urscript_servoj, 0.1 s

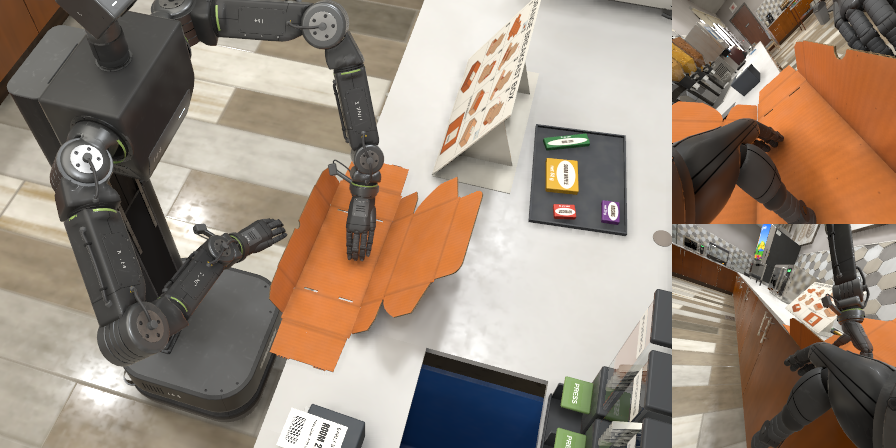R joints 59 50 -116 126 -12 -21 86, 291 -23 906, -12 40 -91, 61 76 25, 81, tips 13 -11 103, 18 89 104, 4 90 105, -11 90 102, -24 88 86. L joints 95 15 -146 82 12 17 75, 504 36 903, 1 -3 -100, -14 99 -3, 81, tips 13 11 102, 18 -89 104, 4 -89 105, -11 -90 102, -24 -88 86. Torso joints 839. Base. Camera 789 -849 2323, -20 53 -83, 95 30 -3
servoj([1.0301, 0.8790, -2.0241, 2.1904, -0.2033, -0.3647, 1.5090]) # right
rq_move(0) # right
set_thumb([0.013, -0.011, 0.103]) # right
set_index([0.018, 0.089, 0.104]) # right
set_middle([0.004, 0.090, 0.105]) # right
set_ring([-0.011, 0.090, 0.102]) # right
set_little([-0.024, 0.088, 0.086]) # right
servoj([1.6558, 0.2705, -2.5409, 1.4289, 0.2036, 0.2903, 1.3133]) # left
rq_move(0) # left
set_thumb([0.013, 0.011, 0.102]) # left
set_index([0.018, -0.089, 0.104]) # left
set_middle([0.004, -0.089, 0.105]) # left
set_ring([-0.011, -0.090, 0.102]) # left
set_little([-0.024, -0.088, 0.086]) # left
set_torso([0.839])
set_base([0.000, 0.000, 0.0000])

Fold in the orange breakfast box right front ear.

servoj([1.1636, 0.9258, -2.1574, 2.2755, -0.1605, -0.4502, 1.4568]) # right
set_thumb([0.012, -0.010, 0.103]) # right
set_little([-0.024, 0.089, 0.085]) # right
servoj([1.6390, 0.2622, -2.5459, 1.4099, 0.2007, 0.2987, 1.3115]) # left
rq_move(26) # left
set_thumb([0.010, 0.005, 0.103]) # left
set_middle([0.005, -0.077, 0.107]) # left
